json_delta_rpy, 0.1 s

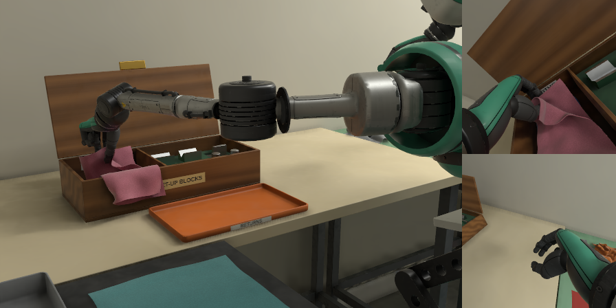R 495 -210 242, 0 51 -86, 100 0 0, 18, tips 15 31 124, 24 63 125, 6 63 125, -10 41 66, -21 39 60. L 650 586 98, 26 0 -96, -96 -1 -26, 0, tips 16 -41 122, 23 -56 125, 6 -56 125, -10 -43 56, -22 -42 51. Base. Camera -514 946 434, 82 -50 -27, -52 -85 -1

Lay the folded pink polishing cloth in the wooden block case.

{"left": {"position": {"x": -0.7, "y": -0.1, "z": -8.2}}}
